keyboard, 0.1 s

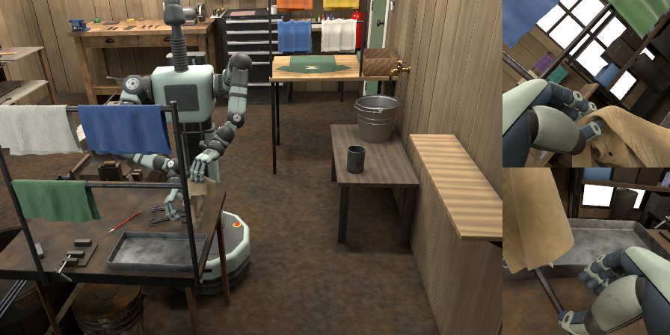R -303 938 1384, 51 76 -40, -62 0 -79, 40, tips 13 13 105, 17 65 106, 4 66 105, -10 67 102. L -223 748 1317, -29 85 -45, 35 53 77, 0, tips 17 -38 102, 22 -49 106, 4 -49 105, -11 -43 103. Base. Camera 1724, -2 47 88, 100 4 0

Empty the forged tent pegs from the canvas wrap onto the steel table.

R> f1
